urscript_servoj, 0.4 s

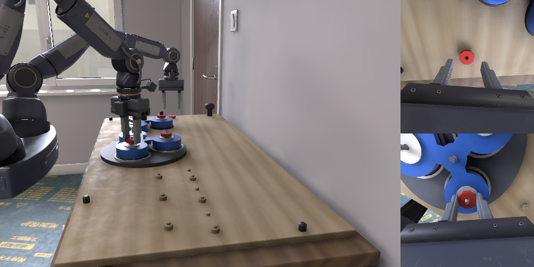R joints -13 32 6 107 -29 51 -8, 428 -106 82, 0 0 -100, 73 -69 0, 33. L joints 21 51 7 50 -25 74 -109, 603 419 74, 0 0 -100, -99 14 0, 53. Torso joints 519. Base. Camera 448 -1061 358, 18 95 -27, 98 -19 0
servoj([-0.2345, 0.5654, 0.0986, 1.8677, -0.4994, 0.8874, -0.1393]) # right
rq_move(180) # right
servoj([0.3651, 0.8951, 0.1156, 0.8800, -0.4400, 1.2910, -1.9066]) # left
rq_move(132) # left
set_torso([0.519])
set_base([0.000, 0.000, 0.0000])

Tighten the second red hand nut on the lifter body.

servoj([-0.4024, 0.5680, -0.1171, 1.8676, -0.3629, 0.8471, 0.6580]) # right
rq_move(255) # right
set_base([0.000, 0.000, 0.0001])
